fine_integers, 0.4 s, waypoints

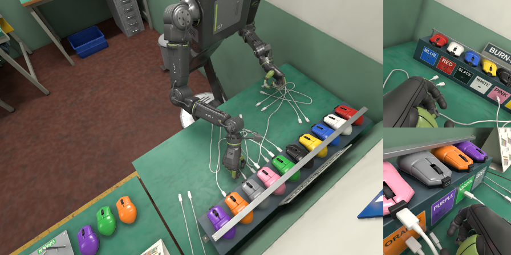R 606 -318 23, 45 19 -87, 37 -93 -1, 10, tips 18 29 107, 18 65 107, 6 43 74, -10 40 66, -21 39 59. L 402 72 95, 50 -72 -47, -82 -57 0, 10, tips 17 -29 106, 17 -65 108, 6 -43 74, -10 -40 66, -21 -39 59. Base. Camera 688 -594 855, -42 25 -87, 59 81 -5
60587,-31792,2349,-28884,-5567,-7537,1012,1762,2912,10651,1804,6505,10744,580,4344,7403,-961,4007,6560,-2136,3887,5936,40232,7223,9523,20831,-10885,12438,975,1747,-2942,10639,1744,-6495,10800,633,-4339,7400,-977,-4019,6620,-2144,-3905,5939,0,0,0

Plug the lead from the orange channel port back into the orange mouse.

61463,-31751,1616,-28884,-5556,-7541,1056,1759,2865,10673,1803,6478,10741,575,4355,7425,-969,4009,6574,-2073,3904,5923,40212,7215,9532,20825,-10883,12444,988,1736,-2856,10648,1747,-6520,10782,630,-4364,7395,-982,-4016,6595,-2080,-3927,5880,10,0,4
